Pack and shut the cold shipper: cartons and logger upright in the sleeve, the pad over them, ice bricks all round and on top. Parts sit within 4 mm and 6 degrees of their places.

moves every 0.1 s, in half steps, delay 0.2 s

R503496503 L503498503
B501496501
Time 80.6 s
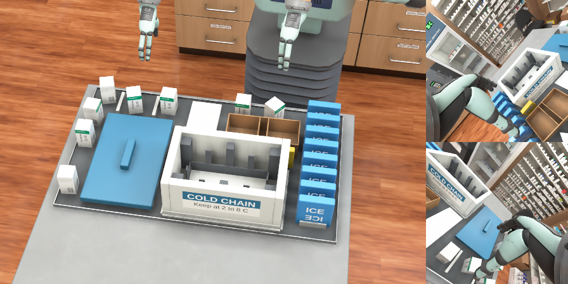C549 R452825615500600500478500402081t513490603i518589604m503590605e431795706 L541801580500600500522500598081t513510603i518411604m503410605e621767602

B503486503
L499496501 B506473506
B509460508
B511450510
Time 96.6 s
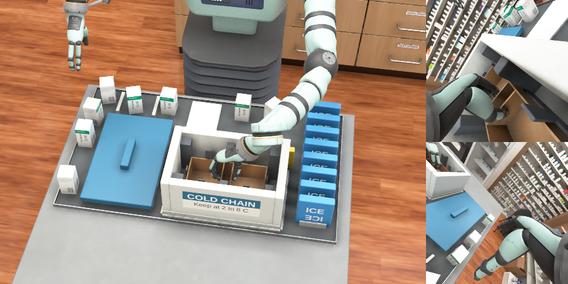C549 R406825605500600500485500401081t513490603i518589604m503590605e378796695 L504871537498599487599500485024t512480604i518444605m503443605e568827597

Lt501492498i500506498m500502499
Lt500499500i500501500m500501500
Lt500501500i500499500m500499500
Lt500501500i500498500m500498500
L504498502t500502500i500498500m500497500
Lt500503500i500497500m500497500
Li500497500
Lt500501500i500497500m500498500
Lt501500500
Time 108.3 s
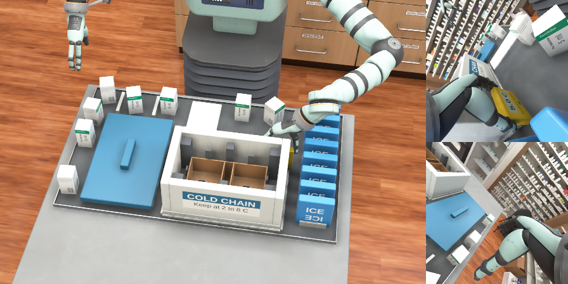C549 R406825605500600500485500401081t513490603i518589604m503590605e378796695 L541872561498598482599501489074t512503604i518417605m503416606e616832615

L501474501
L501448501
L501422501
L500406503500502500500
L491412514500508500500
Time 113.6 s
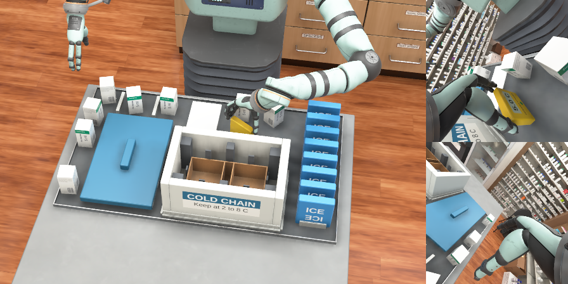C549 R406825605500600500485500401081t513490603i518589604m503590605e378796695 L516868583489598486575499434075t513502605i518412605m503418606e600833606

L500486506503470500500t500490500m500512500
L498494504504466502500t500489500m500512500
L497496503504464502500t500493500m500512500
L498494504506462500500t500495500m500506500
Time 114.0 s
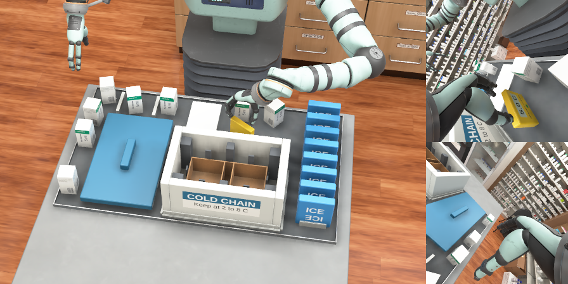C549 R406825605500600500485500401081t513490603i518589604m503590605e378796695 L515864584491599487587501451054t513489605i518412605m503432606e603832607

L498494504506462500500t500497500m500504500
L498496504504464502500
L498496504504464502500t500500499i500502500m500502499
L498494504504464502500t500494499i500506502m500503499
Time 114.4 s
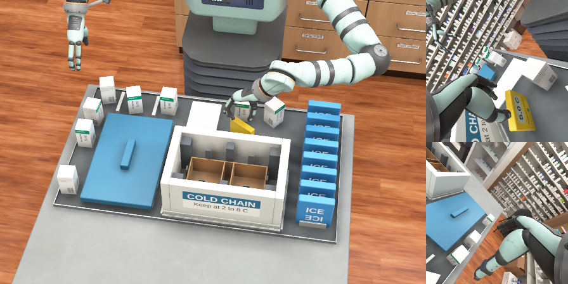C549 R406825605500600500485500401081t513490603i518589604m503590605e378796695 L515864584494599488597502475046t513484605i518412605m503439606e606831608

L498494504504464502500t500498500i500504501m501500500
L498494504506462500500i500508500m500499500
L496496504506462500500i500509499
L496496504504464502500i500507499
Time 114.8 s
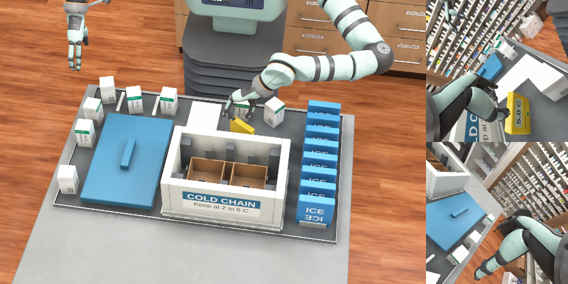C549 R406825605500600500485500401081t513490603i518589604m503590605e378796695 L514863585497600491600503507039t513481605i518418606m504441605e608830609

L498494504504464502500i500508499
L498494504506462500500i500511500
L498494504506462500500i500512500
L498494504503464500500t500499499i500502500
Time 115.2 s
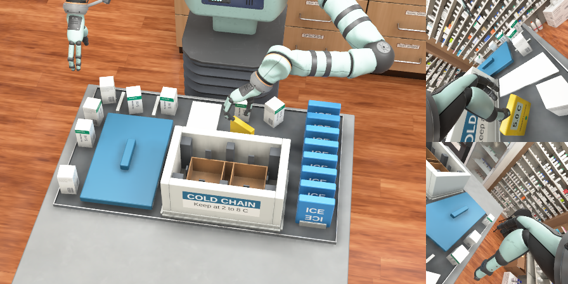C549 R406825605500600500485500401081t513490603i518589604m503590605e378796695 L513863586499600494594503534034t513481605i518430605m503440605e608829608

L498496504503464500500t500493499i500501500m500502500
L497494503506462500500t499500500i500503500m501500500
L497494503506464500500t500502500i500505500e482502492
L498496504504466502500i500505500m500499500
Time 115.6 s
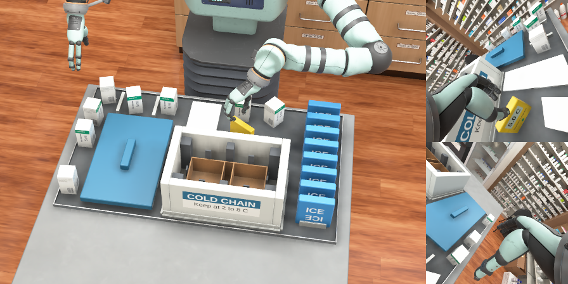C549 R406825605500600500485500401081t513490603i518589604m503590605e378796695 L512862586500600498581502559027t513478604i518435605m503441605e605827606

L500500506503474500500t500502500
L501504504503484500500
L501502501
L501500501500498500500
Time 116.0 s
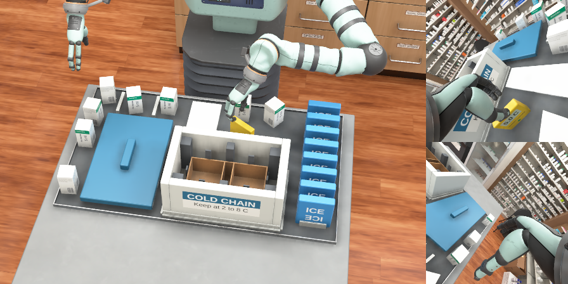C549 R406825605500600500485500401081t513490603i518589604m503590605e378795695 L512863587500600500567500574029t513481604i518440605m503440605e602828605

hold
hold
hold
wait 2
L504514502500502500500
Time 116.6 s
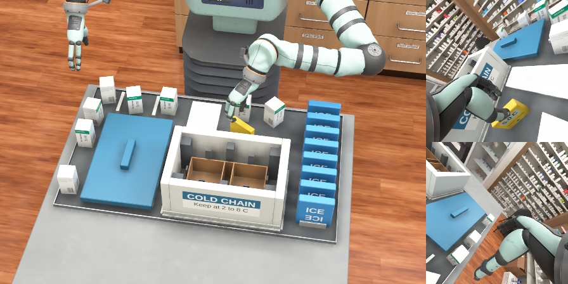C549 R406825605500600500485500401081t513490603i518589604m503590605e378795695 L512863587500600500567500575029t513481604i518440605m503440605e602828605

L506532503
L506534503499502499500
L504528502
L501516501
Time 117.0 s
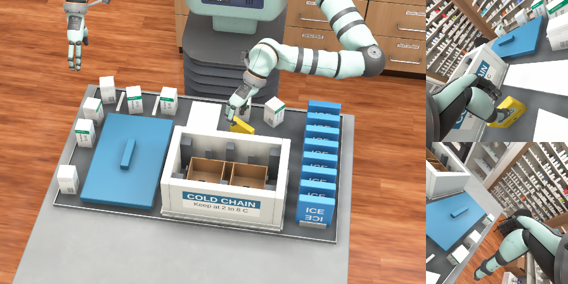C549 R406825605500600500485500401081t513490603i518589604m503590605e378795695 L512869587500600500568500574029t513481604i518440605m503440605e602832606

hold
hold
hold
hold
Lt500495500i500505500m500505500
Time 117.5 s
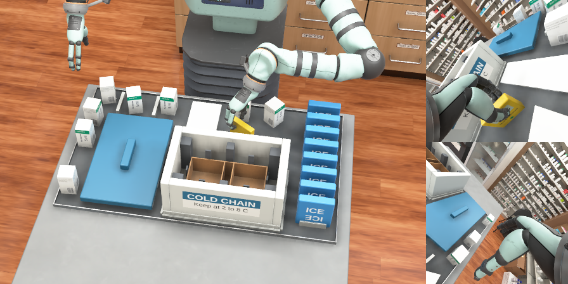C549 R406825605500600500485500401081t513490603i518589604m503590605e378795695 L512871587501600500568500574029t513481604i518440605m503440605e602833607

hold
Li500505500
Lt500496500i500505500m500505500
Lt500497500i500505500m500505500
Lt500496500i500506500m500505500
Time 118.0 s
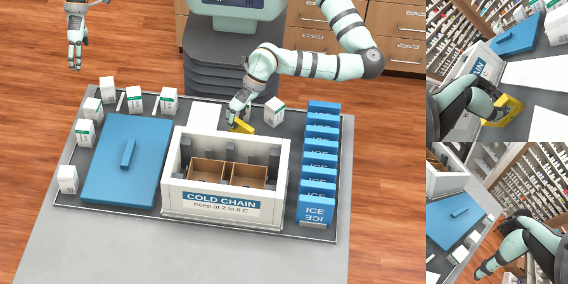C549 R406825605500600500485500401081t513490603i518589604m503590605e378795695 L512871587501600500568500574018t513476604i518446605m503445605e602833607

Lt500499500i500501500m500500499
Lt500494498i500503498m500501499
Lt501489497i500506498m500502499
Lt501486496i499509497m500504499
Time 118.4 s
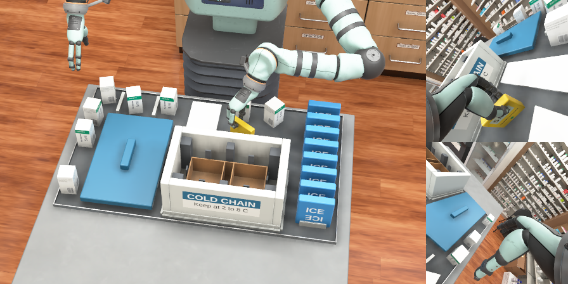C549 R406825605500600500485500401081t513490603i518589604m503590605e378795695 L512871587501600500568500574016t513476605i518448606m503447605e602833607

hold
L501498501t501487496i499510497m500505498
hold
hold
